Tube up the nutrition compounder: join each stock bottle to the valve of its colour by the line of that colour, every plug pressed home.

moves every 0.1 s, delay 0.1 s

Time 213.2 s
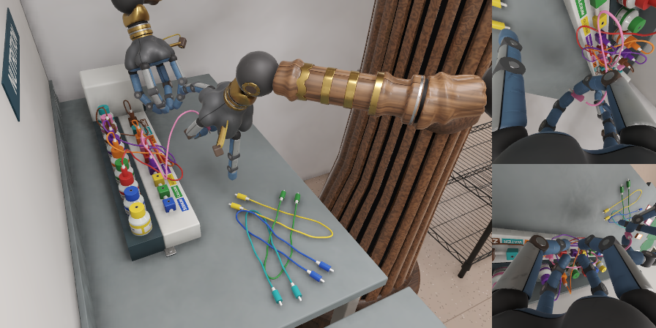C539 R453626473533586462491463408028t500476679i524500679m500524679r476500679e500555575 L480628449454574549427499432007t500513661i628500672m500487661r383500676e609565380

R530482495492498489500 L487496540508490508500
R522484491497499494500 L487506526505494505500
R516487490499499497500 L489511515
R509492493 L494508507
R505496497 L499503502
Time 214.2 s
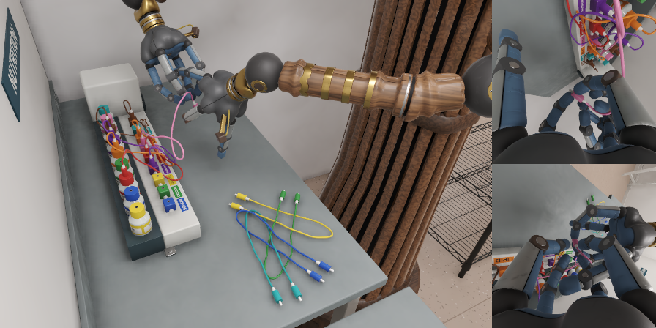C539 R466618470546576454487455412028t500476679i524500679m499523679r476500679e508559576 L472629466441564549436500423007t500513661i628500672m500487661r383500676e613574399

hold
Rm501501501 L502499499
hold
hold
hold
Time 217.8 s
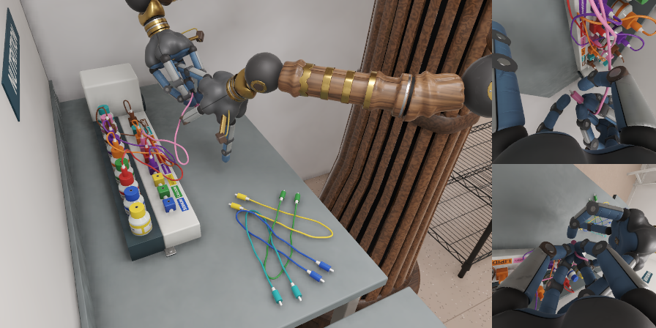C539 R469620468543579457489457410000t500490678i514499679m500508679r493500679e509560575 L472629466441564549436500423028t500523663i640500663m500476663r362500664e613573399

Ri475501484m500476484r525500483 Li505500495m500501500r489500491
Rt500516490i474501483m500475483r526500482 L502498499i505500496r486500488
Rt500517489i473501482m500474481r527500481 L502499499i503500497r485500487
Ri472501481m500473480r528500480 L504501497
Rt500518488i471501480m500472479r529500478 L508502494i505500496e506499495
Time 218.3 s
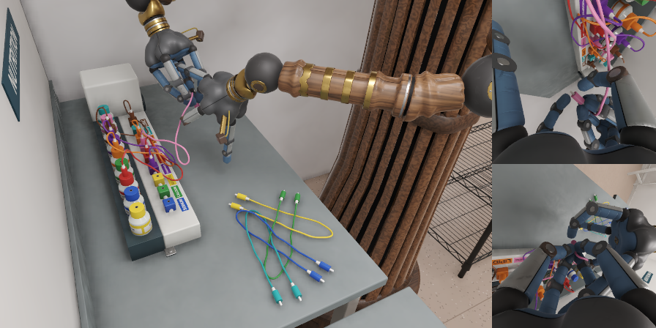C539 R469620468543579457489458410000t500490678i514499679m500508679r493499679e509560575 L472630465442565549436500423026t500523663i641500662m500477663r359500662e612573399

L516503488500500500500i505500496e511497488
L526503480498500498500r489500489e516493478
Rt500516489i473501482m500474482r526501481 L535503471496500495500i504500497r495500494e520489471
Rt500513492i478501486m500479486r521501485 L542502465494501492500r503500503e521486468
L541500467493501491500r507500507e518486470
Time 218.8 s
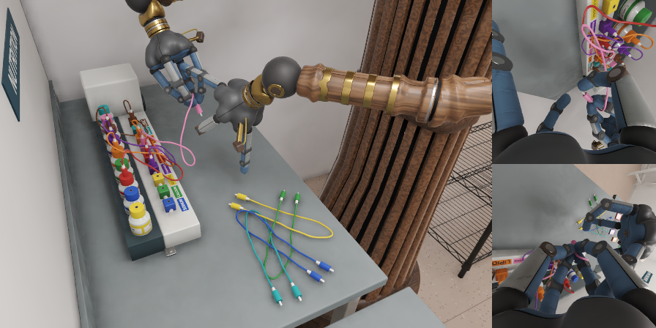C539 R469620468544579457489457410000t500490678i514499679m500508679r494499679e509560575 L484632455445570545437500423026t500523663i646500658m500477663r348500651e620571390

R501499500 L533499474494501492500e513489477
L522500483496501494500
L511500492498500496500
hold
hold
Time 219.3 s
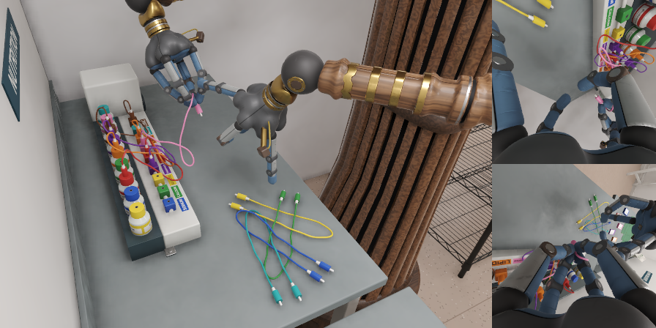C539 R469620468544579457488457410000t500490678i514499679m500508679r493499679e509560575 L497632445452578540436500423026t500523663i645500658m500477663r353500657e628566380

hold
hold
hold
hold
R493498504502500502500 L507502492498500499500
R483497509504500504500 L514506483497499497500
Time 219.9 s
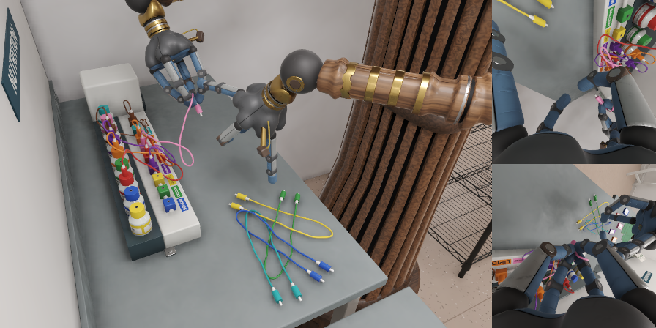C539 R469620468543579457489457410000t500490678i514499679m500508679r493499679e509560575 L497632445453579540436500423026t500523663i645500658m500477663r353500657e628566380

R468496517506501507500e478484505 L523510471495497494500e512492489
R455495523509502509500e471478507 L532515460493495491500e516490486
R445493528511502511500e467474505 L539518450491494488500e517487482
R440492530512503512500i477501486m500477485r523500485e467473503 L542520446491495487500e516485481
R439493530512503513500e468472501 L543520444491495486500e515485482
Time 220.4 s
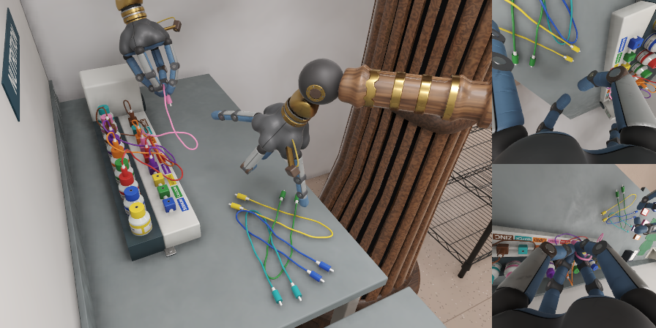C539 R445618480530590469492470405000t500490678i514499679m500508679r493499679e497551578 L513640424463589526442500418026t500523663i645500658m500477663r353500657e635560373

R439495527512502513500t500516490i474501483m500475483r526501482e469473497 L544521444491494486500e512485483
R440500518512502513500t500518488i471501480m500472480r528501479e468474487 L543520444491494486500e510486484
R441505507511503512500i470501480m500471479r530501478e468477477 L542520444491494486500e507487486
R450513496508502510500e471483468 L541520445492494486500e504488487
R461517489506501507500t500518488 L539519448493495486500e502490489
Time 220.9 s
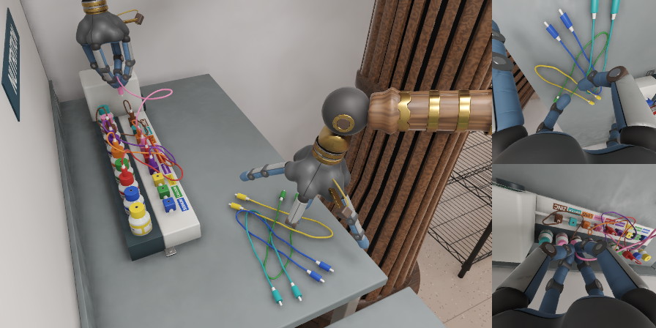C539 R411619489509599488492489401000t500491678i514499679m500508679r494499679e480537573 L537651393485599508452500412026t500523663i645500658m500477663r353500657e644552364

R476516490 L531515459494496489500
R489512495 L522510472495497492500
R498506500 L513505486
R501502502t500516490i473501483m500474482r526501482
Rt500513492i478501486m500479486r522501485
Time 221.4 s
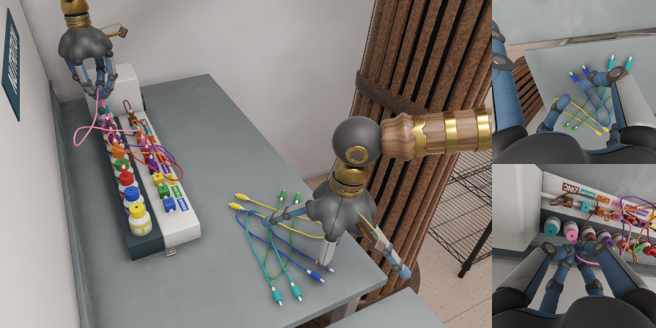C539 R401626486505600492492492401000t500491678i514499679m500508679r494499679e473534562 L549658376499600500457500410026t500523663i645500658m500477663r354500657e646548360

hold
hold
L501500499
hold
hold
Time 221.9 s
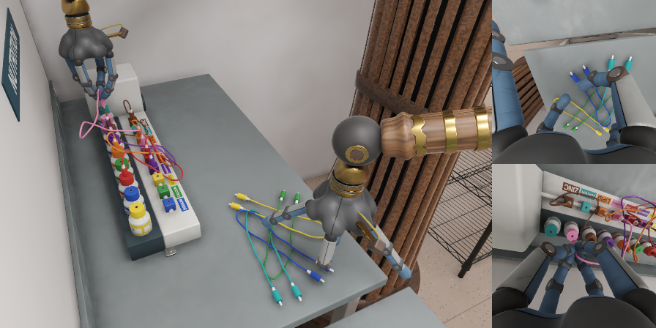C539 R401626486504600492492492401000t500490678i514499679m500508679r493500679e473534562 L549658376500600500457500410026t500523663i645500658m500477663r353500657e645548360

L501499501
R501500501 L501501501
R501503501 L502506499
R501507500 L504513497500499499500
R501510500 L507521495
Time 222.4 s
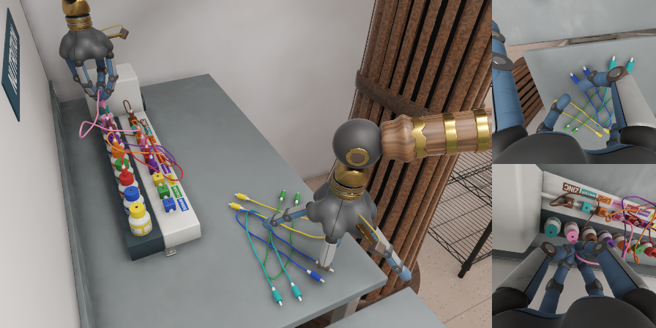C539 R401627486504600492492492401000t500490678i514499679m500508679r493500679e473534562 L550660376500600500457500410026t500523663i645500658m500477663r353500657e645548360

R501512500 L507526495500499500500e497508509
R501511500 L506525496e497509510
R501508500 L504520498
R501507501 L500513501
R501508501 L496508504
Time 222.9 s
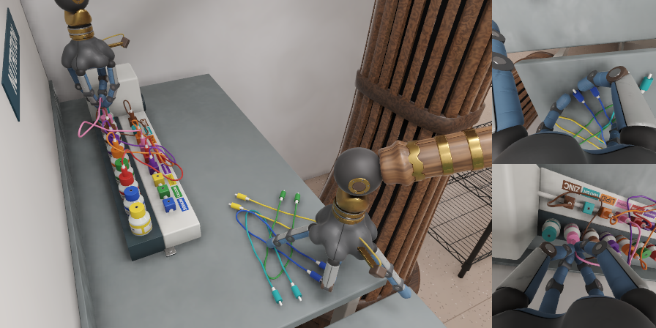C539 R401633486504600492492492401000t500490678i514499679m500508679r493500679e474536559 L552672373500600500458500409026t500523663i645500658m500477663r354500657e644551363

R501509501i476501486m500477485r523500485 L495504505
R502510501t500515490i474501483m500475482r526500482 L495501504
R502510501t500517489i471501481m500472480r528500480 L496500503
R502510500t500518488i470501480m500471479r529500478 L497501503
hold
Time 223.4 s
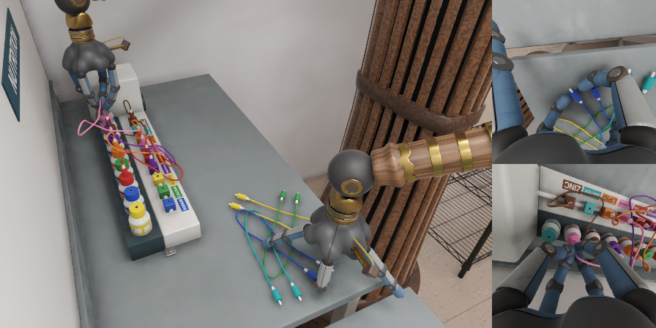C539 R401635486504600492492492401000t500491678i514499679m500509679r494500679e474536558 L550674375500600500458500409026t500523662i645500658m500477663r354500657e641553365

L499500501
Lt500496501m499504501
R502506501
Lt500496500m500505500
Lt500495500m500505500
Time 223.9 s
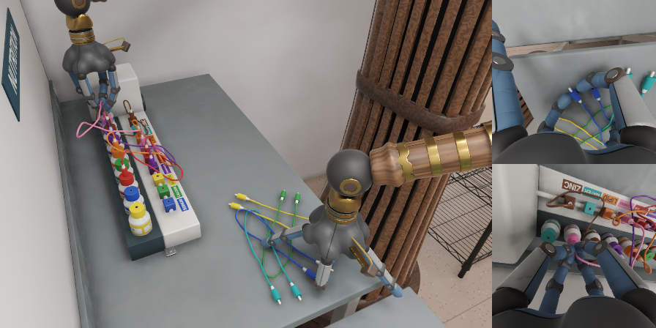C539 R401635486504600492492492401000t500491677i514499679m500508679r494499679e474537557 L549674376500600500458500409018t500519663i645500658m500481663r354500657e640553365

Lt500495500m500505500
Lt500496500m500504500
Lt500495497i499500500m500508495r502500502
Lt500487490i497500503m500519485r507500506
Lt500481484i493500506m500528475r507500506
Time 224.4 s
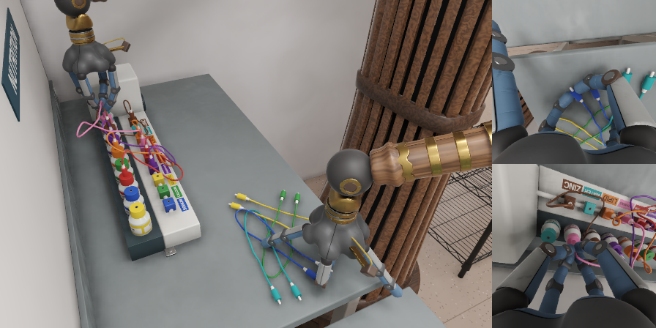C539 R401635486504600492492492401000t500491677i514499679m500508679r494499679e474537557 L549674376500600500458500409009t500514663i643500660m500486663r354500658e640553365

Lt500482484i492500506m500528474r508500506
Lt500482485i491500507m501528475r508500506
Li493500505r508500506
Li493500505r508500506
Li496500503r508500506
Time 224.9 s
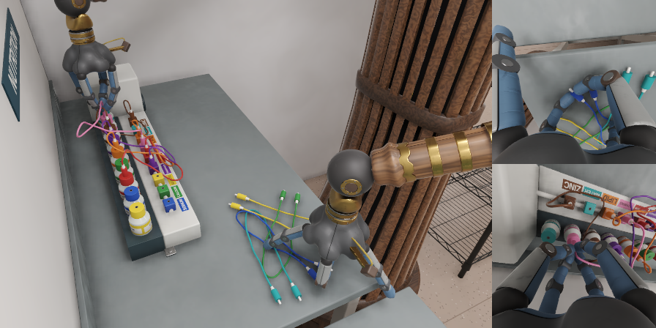C539 R401635486504600492492492401000t500491678i514499679m500508679r494499679e474537557 L549674376499600500458500409006t500513661i632500669m498487662r360500662e641553365

Li496500502r508500506
Li499500500
hold
Lr508500506
hold
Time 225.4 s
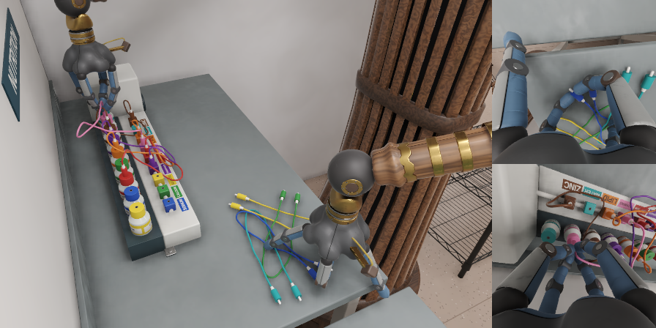C539 R401635486504600492492492401000t500491678i514499679m500508679r494499679e474537557 L549674376499600500458500409006t500513661i623500675m498487662r362500664e641553365

hold
hold
hold
R502505501 L499495501500500499500
R502504501r529501479 L496487502501500501500
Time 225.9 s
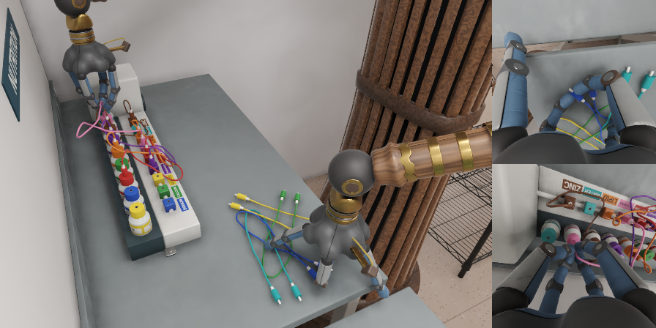C539 R401635486504600492492492401000t500491678i514499679m500508679r494499679e474537557 L549674376499600501458500409006t500513661i623500675m498487662r363500665e641553365

R502503501t500510492i479501486m500481486r519501486 L488474507503502506500r508500505
R502501501t500496498i496501495m500500495r499501495 L479462512506504512500r508500505e516491494
R502500501t500487501i508501500m500514500r484500500 L469453517509506518500r508500505e520490494
R501496501t500486502i510501501m500516501r482500501 L462448521513508523500r508500505e518489494
R501487501t500488503i512501502m500517503r482500503 L458446522515509525500e513489493
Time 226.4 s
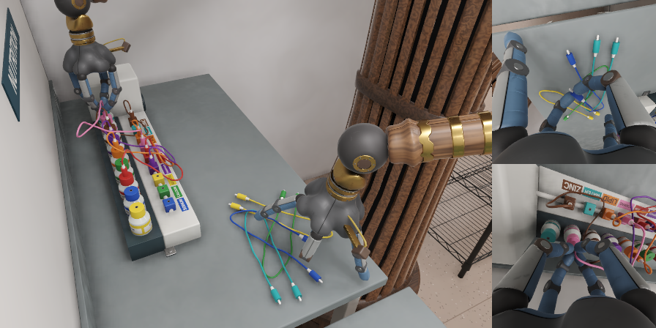C539 R401636486504600492492492401012t500483677i517500677m500514676r487500676e474537558 L537655382478597512452500412006t500513661i623500675m498487662r376500673e648549362

R503479500t500496501i506500501m500510502r492500502 L456447523516509525500e506491494
R509476495499500499500i501500500m500502501r498500501 L456450522516508524500e499495495
R518476487498500498500t500501500i499500500r501500500 L457455522516507522500e492500497
R533483475496499495500 L461469521513506518500e485508502
R545492464493499493500m500498500e507510497 L466485520510504513500
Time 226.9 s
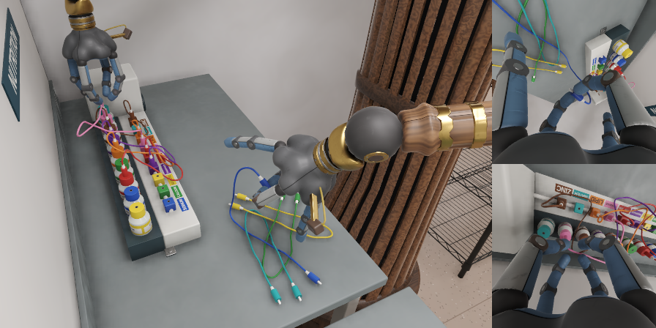C539 R406625482506599490492490401030t500476679i524500679m500525679r475500679e475536562 L512628395447573542439500421006t500513661i623500675m498487662r380500676e651545359

R553498457492499492500m500499500 L475499518506502508500
R557500454492498492500 L484508513
R558501453492498491500 L492508508
R558501453492498491500e513518484 L497504504
R558502453491498492500e513516484
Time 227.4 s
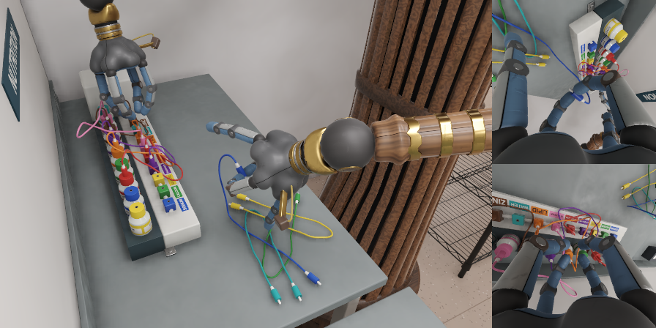C539 R436624457521595476492477403028t500476679i524500679m500524679r476500679e482545559 L502629402441565548436500423006t500513661i623500675m498487662r380500676e643551362

R557502454491499492500e515517482
R557502454492499491500e516518479
R557502454491498491500e516518478
R557501453491498492500e516516477
R555501455492499492500e517515477
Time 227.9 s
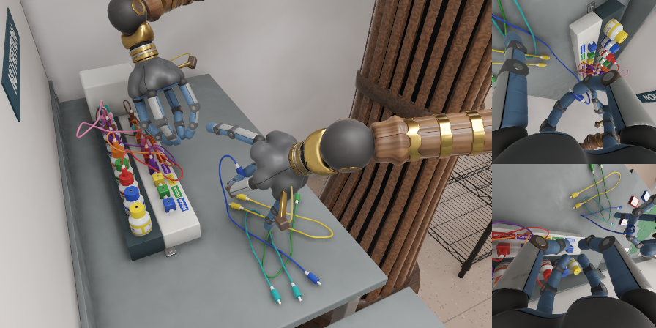C539 R467625431536586463491464407028t500476679i524500679m500524679r476500679e491555550 L502629402441565548437500423006t500513661i623500675m498487662r380500676e643552363

R552499458492499493500e515513478
R546496463493499494500e512510481
R537490471495499496500e507505484
R528486479497500498500
R518486487
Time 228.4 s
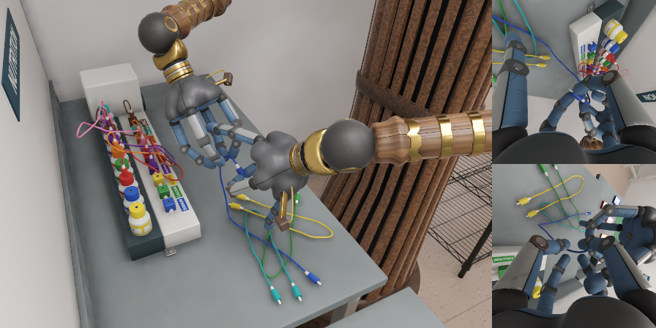C539 R492622410545577455488456411028t500476679i524500679m500524679r476500679e498561540 L502629402441565548437500423006t500513661i623500675m498487662r380500676e643552363

R512489492
R506493497
R502497500
hold
hold
hold
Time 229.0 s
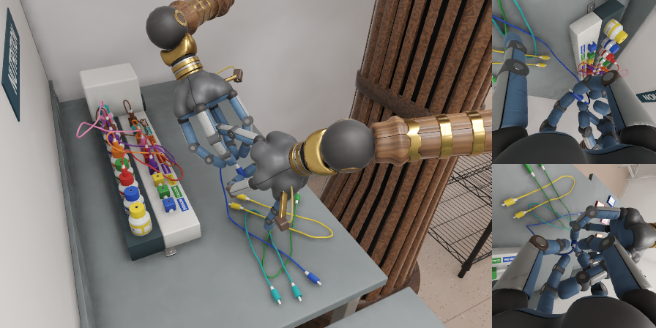C539 R496618406545577455488455412028t500476679i524500679m500524679r476500679e499561537 L502629402441565548437500423006t500513661i623500675m498487662r380500676e643552363

hold
R501499503 L500499503
R500499503 L500499504
hold
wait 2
R502502501499500499500
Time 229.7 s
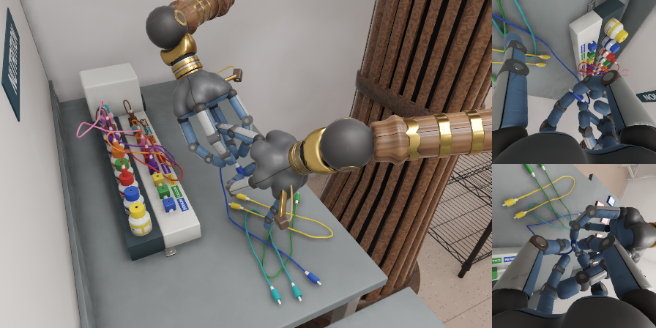C539 R496618407545577455488455412028t500476679i524500679m500524679r476500679e499562538 L502629402441565548437500423006t500513661i623500675m498487662r380500676e643552363

R503505500498500498500t500503500i498500500m500497500r503500500
R504507500498500498500t500505500i496500500m500495500r505500500
R504507499498500498500t500505500i495500500m500495500r505500500
R503504499t500505500i495500500m500494500r505500500
R502502500499500499500t500505500i495500500m500494500r505500500
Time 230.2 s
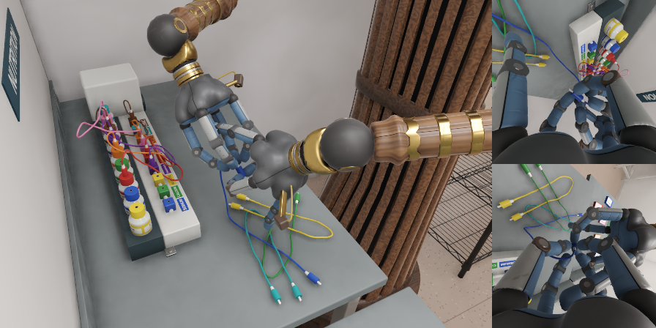C539 R498621406547574453486453413020t500480679i521500679m500520679r479500679e501563537 L502629402441565548437500423006t500513661i623500675m498487662r380500676e643552363

R502501501t500505500i495500500m500494500r505500500
Rt500506500i495500500m500494500r506500500
Rt500506500i495500500m500494500r506500500
Rt500506500i494500500m500494500r506500500
Rt500501499i494500500m500498499r507500499
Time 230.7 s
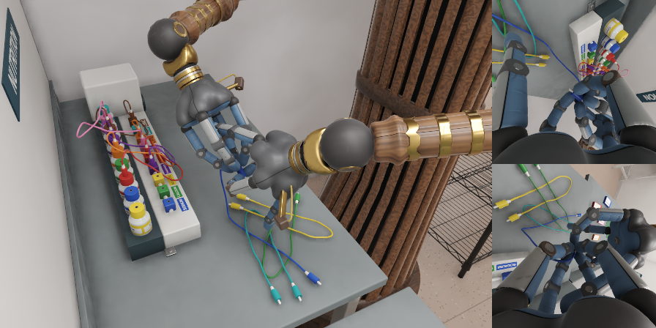C539 R498622405548573452486453413005t500488680i514500679m500513680r486500680e502563537 L502629402441565548437500423006t500513661i623500675m498487662r380500676e643552363

Ri493500499r507500498
Rt500508496i492500495m500489494r510500494
Rt500511496i489500493m500486493r511500493
Rt500511496i488500492m500485493r512500492
Rt500510495i487500492m500485492r513500492
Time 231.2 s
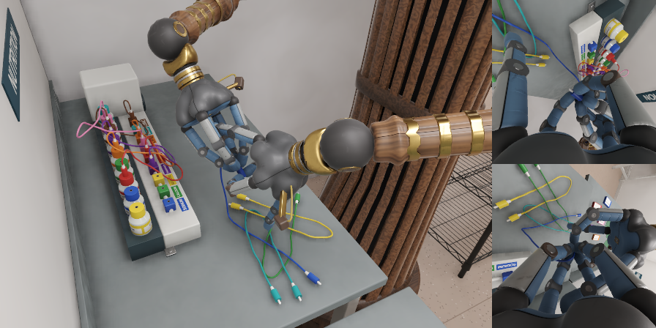C539 R498622406548573452486453413001t500490680i511500680m500511680r490500680e502563537 L502629402441565548437500423006t500513661i623500675m499487662r380500676e642552363

Rt500511494i486500492m500483491r514500492
Rt500512493i485500491m500482490r516500491
Rt500513493i484500490m500481489r517500490
Rt500514492i482500489m500479488r518500489
Rt500514491i481500488m500478487r519500488 Lt500487489i505500497m501522482
Rt500515491i480500487m500477486r520500487 Lt500495497i502500499m500508495
R500499502t500516490i479500486m500476485r521500486 Lt500501500i501500500m500501500
Rt500517490i478500486m500475485r522500486 Lt500501500i499500500m500499500
R501499501t500518489i477500485m500474483r523500485 Lt500501499m500499499
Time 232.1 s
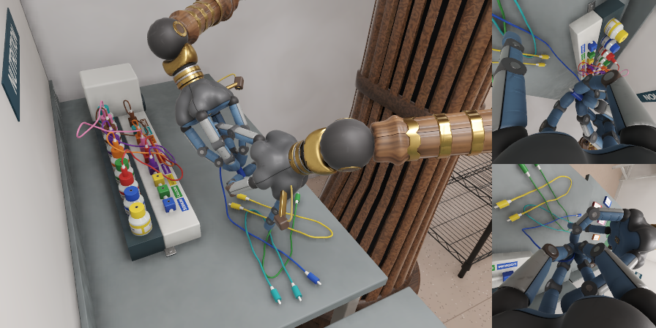C539 R498621406548573452486453413000t500491680i511500679m499510680r490500679e501563537 L502629402441565548436500423009t500515663i623500675m498486663r380500676e643552363

Rt500517490i478500486m501475484r522500486 Lt500502499m500498499
Lt500506499i508500495m501494499r492500495
Lt500508500i514500491m501492500r486500491
Lt500506501i516500489m501493501r485500490
Lt500502501i513500490m501497501r485500489
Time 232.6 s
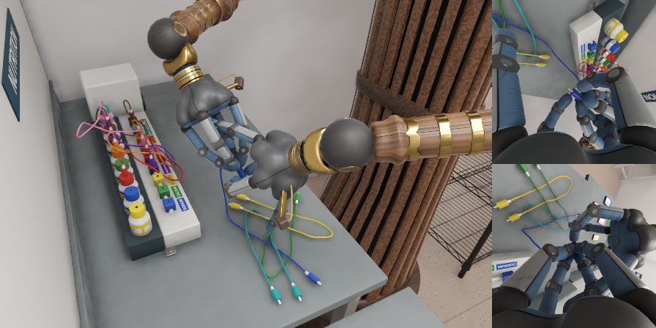C539 R498621405548573452486453413000t500491680i511500679m499510680r490500679e501563537 L502629402441565548437500423023t500522662i632500669m499479662r371500670e643552363

Li510500491r487500490
Li507500494r493500495
Rt500518489i477500485m501474483r524500485 Li505500496r492500494
Rt500520487i474500482m501471480r526500482 L501499501i503500498r491500493
Rt500522486i471500480m501468478r529500480 L502500500r487500488
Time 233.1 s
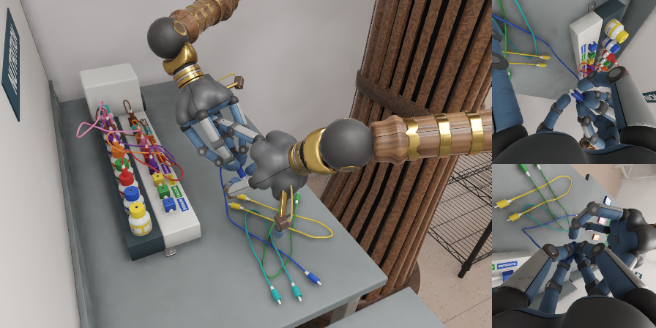C539 R498621406548574452486453413000t500491680i511500679m500510680r490500679e501563537 L502630402441565548437500423026t500523663i646500658m500477662r363500665e642552363

Rt500523485i470500478m500467476r530500478 L505502497r486500487
L510503493r485500486
L520503486499500498500r489500489
Rt500517489i477500485m501475483r523500485 L529503478497500496500r494500494
Rt500516490i478500486m501475484r522500486 L537501471494500493500r503500503
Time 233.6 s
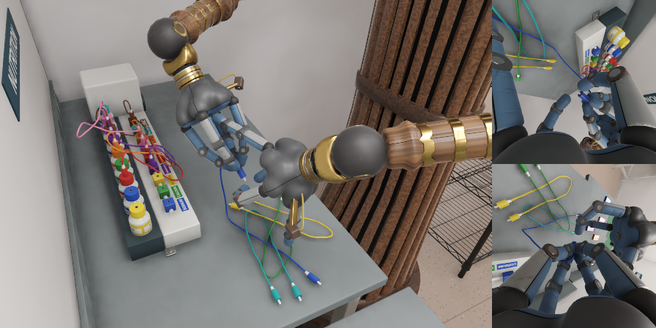C539 R498622406548573452486453413000t500491680i511500679m499510680r491500679e501563537 L508631397443567547437500423026t500523663i646500658m500477662r348500651e646550362

L542500467493500491500r506500506
Rt500517490 L536498471494501492500r506500506
L526498480495501493500
L514499490
L505499497498500498500
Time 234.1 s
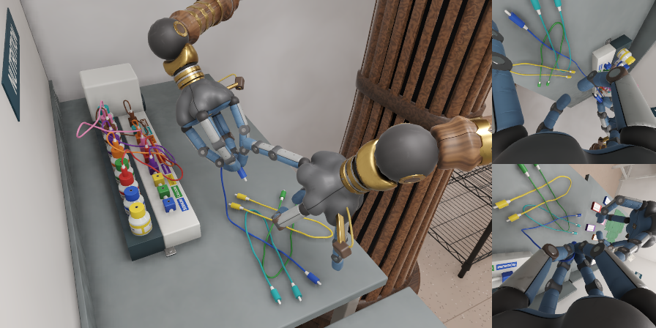C539 R498621405548573452486453413000t500491680i511500679m499510680r490500679e502563537 L526632382452579540437500423026t500522662i646500658m500477662r353500657e656539355

hold
hold
hold
hold
R493501506503500504500 L499506495497504497500
R483503510507501508500 L496514487492509493500e469496486
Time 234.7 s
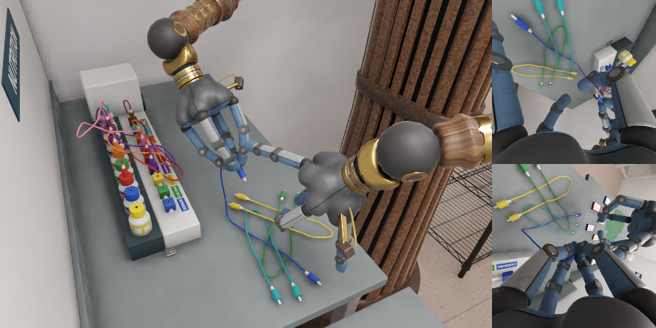C539 R498621406548573452486453413000t500491680i511500679m499510680r490500679e501563537 L527632382453579539437500423026t500522663i646500658m500477662r354500657e657537354

R468506516513503514500 L491526476485517487500e450506490
R456509519519504520500 L488535467478522482500e437516498
R452511515520503522500t500518489i476500484m501474483r524500484 L488537467476523482500e432508495
R453512507520503521500t500520487i474500482m501471480r526500482 L490535469476521485500
R457515499518503520500t500522486i471500480m501469478r529500480 L493529473479518489500
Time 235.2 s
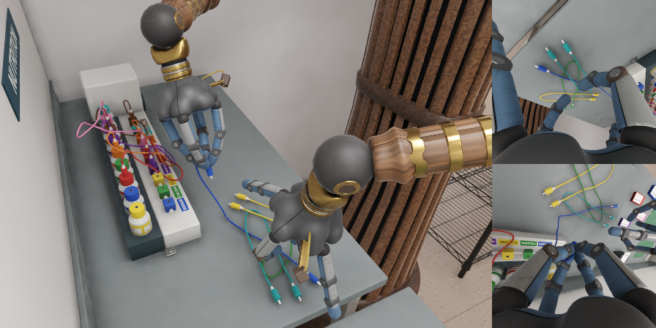C539 R479627413523593472492473404000t500491680i511500679m499510680r490500679e489554534 L523648367485596523415500447026t500522662i646500658m500477662r354500657e631540349

R461517491515503517500t500523485i470500478m501467476r530500478e481474453 L496521480483514493500
R471516490510502512500 L499511488489509496500
R484512493505501507500m501467477 L500503496
R494508498 L501500501498500500500
R498504501
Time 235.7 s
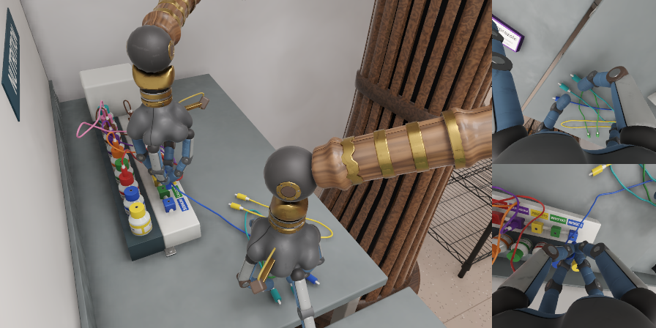C539 R460636410497600495492495400000t500491680i511500679m499510680r491500679e481544515 L521658357500600501406501467026t500522662i646500658m500477662r354500657e613537347

Rt500520488i473500482m501470480r527500482
R501500502500500501500t500516490i478500486m501475484r522500486
L500499501
hold
Rt500517490
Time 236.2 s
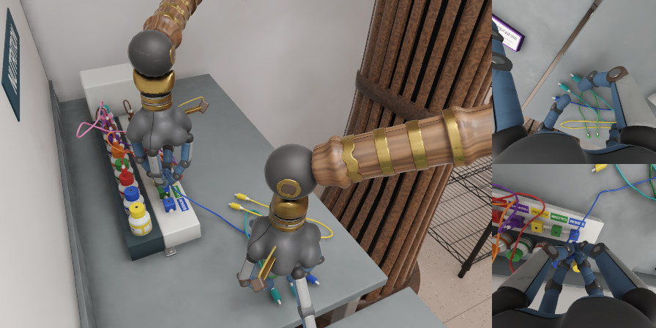C539 R459637410496600495492495400000t500491680i511500679m499510680r490500679e482544514 L521658357500600500406500466026t500522662i646500658m500477662r354500657e613537347

R501501502 L501501500500501500500
R500504502 L502505498500502500500
R500507502 L504513494500503500500
R501510502 L505520490499505500500
R501511501 L505524489499505500500
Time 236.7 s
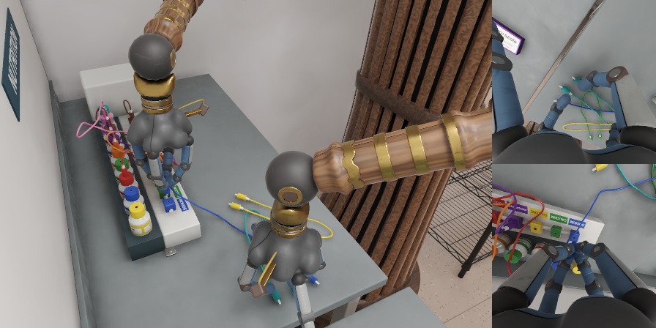C539 R459639410496600495492495400000t500491680i511500679m499510680r490500679e482545514 L522661355500600501405500469026t500522662i646500658m500477662r354500657e612538347

R500509501 L504523491500504500500
R500508502 L503519496
R501508502 L500512502
R501508502 L498506507
R501509502t500519488i475500483m501472481r525500483 L496502510
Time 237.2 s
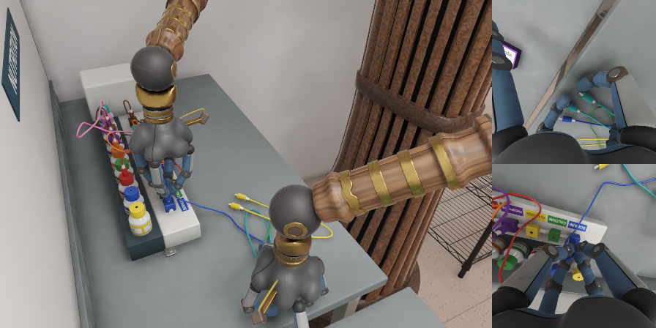C539 R459644410496600495492495400000t500491680i511500679m499510680r490500679e484546512 L524673351501600501403501475026t500522662i646500658m500477662r354500657e609541351

R501510502t500521487i472500481m501470479r528500481 L495500512
R501509502t500522485i470500478m501467476r530500478 L495500512
L496500511
Rm501467477 L497501508
Ri470500479 L498501505m499500501
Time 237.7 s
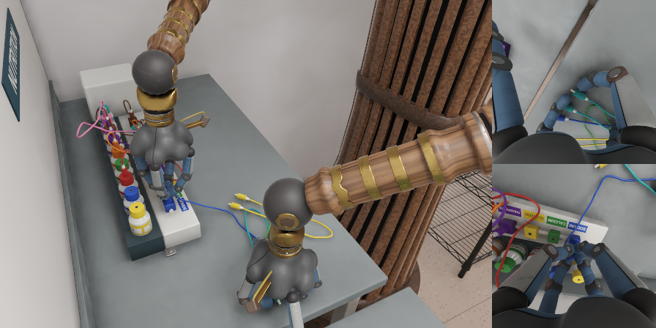C539 R459646410496600495492495400000t500491679i511500679m499510680r491500679e485546511 L521673357500600500403500475026t500522662i646500658m500477662r354500657e606543353

hold
hold
L500499501
Lt500496500m500505500
hold
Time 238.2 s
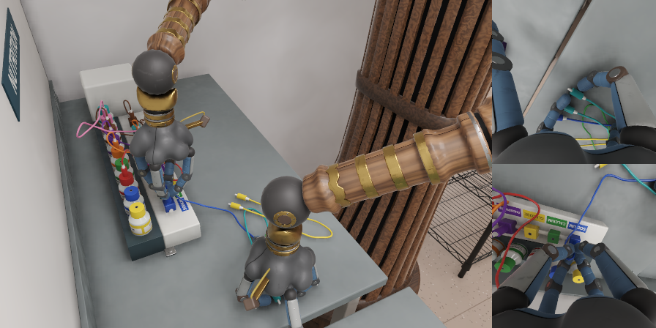C539 R459646410496600495492495400000t500491679i511500679m499510680r491500679e485546511 L521674358500600500403500475025t500522662i646500658m500478663r354500657e606543353

Lt500495500m500505500
Lt500495500m500505500
Lt500495500m500505500
Lt500495500m500505500
Lt500497498m500505496r501500501
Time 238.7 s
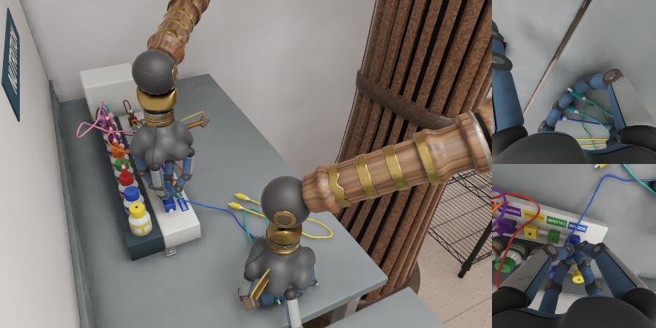C539 R459646410496600495492495400000t500491679i511500679m499510680r491500679e485546511 L521674358500600500403500475011t500515663i646500658m500484663r354500657e606543353

Lt500491492i497500503m500516487r505500504
Lt500484485i493500506m500525476r507500506
Lt500482484i491500508m500528474r508500506
Li492500506m499527476r508500506
Lt500483486i492500506r508500506
